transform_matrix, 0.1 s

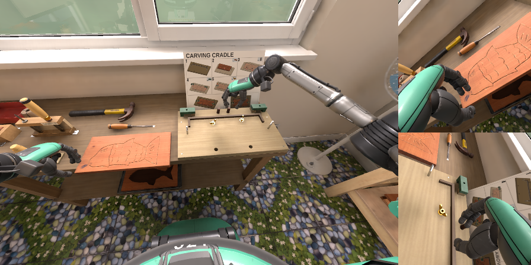R 595 -215 112, 0 0 -100, 45 90 0, 28, tips 15 25 124, 24 68 125, 7 68 125, -10 40 66, -22 39 60. L 357 373 105, 0 0 -100, -100 0 0, 28, tips 15 -25 125, 24 -68 125, 6 -68 125, -10 -40 66, -21 -39 60. Base. Head -6 44. Camera 140 -9 511, 61 -8 -79, -10 -99 1
right matrix: -0.895 0.446 0.004 0.595 0.446 0.895 0.000 -0.215 -0.003 0.002 -1.000 0.112; gripper: 0.028; thumb: 0.015 0.025 0.124; index: 0.024 0.068 0.125; middle: 0.007 0.068 0.125; ring: -0.010 0.040 0.066; little: -0.022 0.039 0.060
left matrix: 0.000 -1.000 0.000 0.357 -1.000 0.000 0.000 0.373 0.000 0.000 -1.000 0.105; gripper: 0.028; thumb: 0.015 -0.025 0.125; index: 0.024 -0.068 0.125; middle: 0.006 -0.068 0.125; ring: -0.010 -0.040 0.066; little: -0.021 -0.039 0.060
base: 0.000 0.000 0.000
head: -0.106 0.767

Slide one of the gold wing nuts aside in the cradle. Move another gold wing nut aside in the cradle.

right matrix: -0.954 0.300 0.003 0.595 0.300 0.954 0.001 -0.252 -0.003 0.002 -1.000 0.100; ring: -0.010 0.040 0.067; little: -0.021 0.039 0.060
left matrix: 0.000 -1.000 0.000 0.357 -1.000 0.000 0.000 0.374 0.000 0.000 -1.000 0.105
